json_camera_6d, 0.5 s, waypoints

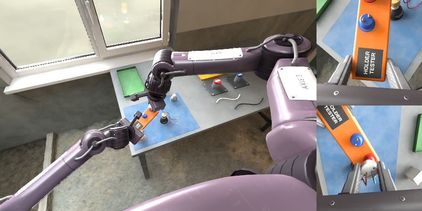R -31 1 676, -16 36 92, -40 -88 27, 27. L -103 105 688, 15 0 99, 76 64 -11, 55. Base. Camera 726, 0 -63 -78
{"right": {"position": [-0.031, 0.001, 0.676], "rotation": [-0.903, 0.319, -0.286, -0.396, -0.877, 0.273], "gripper": 0.027}, "left": {"position": [-0.103, 0.105, 0.688], "rotation": [0.638, -0.765, -0.095, 0.756, 0.645, -0.114], "gripper": 0.055}, "base": [0.000, 0.000, 0.000]}

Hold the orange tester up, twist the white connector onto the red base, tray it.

{"right": {"position": [-0.029, 0.006, 0.697], "rotation": [-0.903, 0.311, -0.295, -0.392, -0.878, 0.274], "gripper": 0.000}, "left": {"position": [-0.103, 0.105, 0.689], "rotation": [0.638, -0.764, -0.093, 0.756, 0.645, -0.114], "gripper": 0.045}, "base": [0.000, 0.000, 0.000]}
